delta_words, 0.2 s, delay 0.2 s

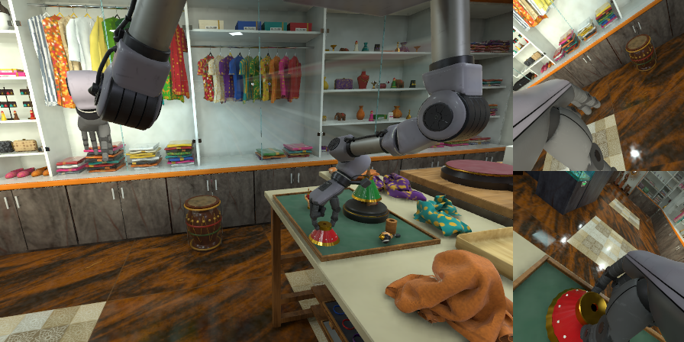R 200 383 765, 0 100 0, -98 0 -20, 25, tips 14 16 125, 23 70 126, 5 43 72, -11 40 64, -27 38 58. L -470 150 808, 0 100 0, 45 0 -90, 96, tips 15 12 123, 26 -105 124, 5 -106 125, -16 -106 122, -40 -102 103. Base. Camera 440, -1 26 97, 100 3 0

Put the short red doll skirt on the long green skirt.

R right 7 up 38 away 6 close 16t502515497i499486496m500500496r500500496l500500497 L right 0 B500500500
